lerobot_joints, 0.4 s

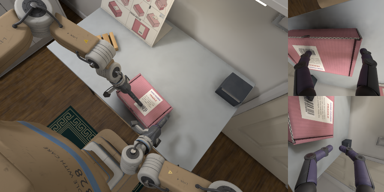R joints 73 19 -120 124 12 -98 110, 413 -99 979, 85 5 -53, 53 -6 85, 16, tips 0 -17 146, 0 16 147. L joints 90 18 -113 96 -51 -10 69, 417 99 903, 18 -24 -95, 14 97 -21, 126, tips 0 75 146, 0 -76 145. Torso joints 572. Base. Camera 228 -121 1670, 27 20 -94, 68 -73 4
{"right_j1.pos": 72.8, "right_j2.pos": 19.5, "right_j3.pos": -119.9, "right_j4.pos": 123.8, "right_j5.pos": 11.9, "right_j6.pos": -97.7, "right_j7.pos": 109.5, "right_grip.pos": 13, "right_thumb_x.pos": 0.0, "right_thumb_y.pos": -16.8, "right_thumb_z.pos": 146.0, "right_index_x.pos": 0.0, "right_index_y.pos": 15.9, "right_index_z.pos": 146.5, "left_j1.pos": 89.8, "left_j2.pos": 18.2, "left_j3.pos": -113.0, "left_j4.pos": 96.2, "left_j5.pos": -51.0, "left_j6.pos": -10.5, "left_j7.pos": 68.6, "left_grip.pos": 100, "left_thumb_x.pos": 0.0, "left_thumb_y.pos": 74.6, "left_thumb_z.pos": 146.2, "left_index_x.pos": 0.0, "left_index_y.pos": -75.6, "left_index_z.pos": 145.4, "t1.pos": 572.2, "forward.pos": 0.0, "left.pos": 0.0, "turn_left.pos": 0.0}

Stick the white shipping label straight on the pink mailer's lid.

{"right_j1.pos": 72.8, "right_j2.pos": 19.5, "right_j3.pos": -119.9, "right_j4.pos": 123.8, "right_j5.pos": 12.0, "right_j6.pos": -97.7, "right_j7.pos": 109.5, "right_grip.pos": 13, "right_thumb_x.pos": 0.0, "right_thumb_y.pos": -17.1, "right_thumb_z.pos": 146.0, "right_index_x.pos": 0.0, "right_index_y.pos": 15.7, "right_index_z.pos": 146.5, "left_j1.pos": 89.9, "left_j2.pos": 17.8, "left_j3.pos": -113.0, "left_j4.pos": 96.0, "left_j5.pos": -51.6, "left_j6.pos": -10.3, "left_j7.pos": 68.7, "left_grip.pos": 100, "left_thumb_x.pos": 0.0, "left_thumb_y.pos": 74.5, "left_thumb_z.pos": 145.6, "left_index_x.pos": 0.0, "left_index_y.pos": -73.4, "left_index_z.pos": 146.4, "t1.pos": 571.9, "forward.pos": 0.2, "left.pos": 0.0, "turn_left.pos": 0.0}
